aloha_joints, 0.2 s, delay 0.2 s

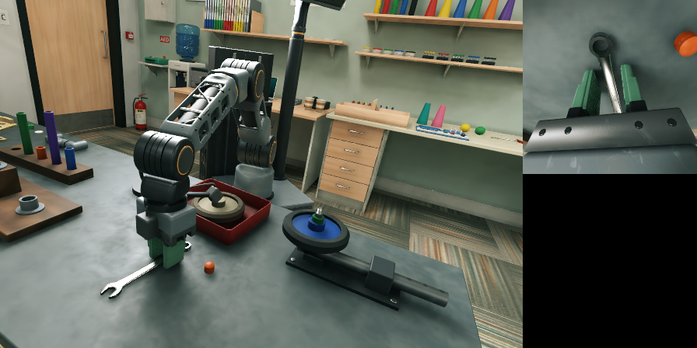R joints 42 36 78 0 67 19, 458 -357 15, 0 0 -100, 87 49 0, 30. Torso joints 286. Base. Camera 905 -419 366, -82 43 -38, 42 90 11
[0.731, 0.620, 1.358, 0.000, 1.161, 0.330, 0.32, 0.286, 0.000, 0.000, 0.000]

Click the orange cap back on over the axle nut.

[0.677, 0.572, 1.299, 0.000, 1.270, 0.007, 0.36, 0.286, 0.000, 0.000, -0.001]
